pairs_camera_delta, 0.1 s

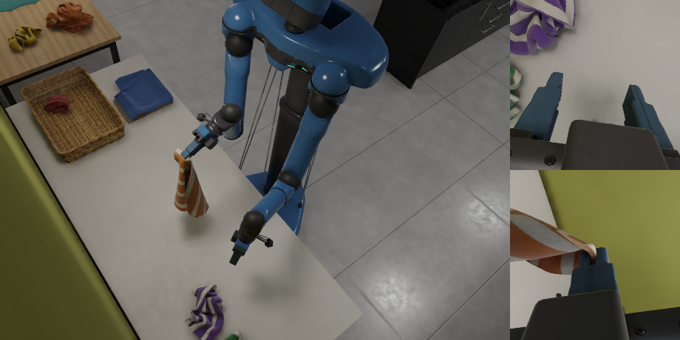R -249 -54 1540, -74 67 5, -30 -26 -91, 4. L -69 324 1637, -29 66 69, 34 -61 72, 64. Base. Camera 2554, 8 -55 -83

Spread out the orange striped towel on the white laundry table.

R: position x=+0 y=+0 z=+0 rotation rx=-0.1 ry=+0.0 rz=+0.0 grip=+2 | base forward=+0 left=+0 turn_left=+0.0
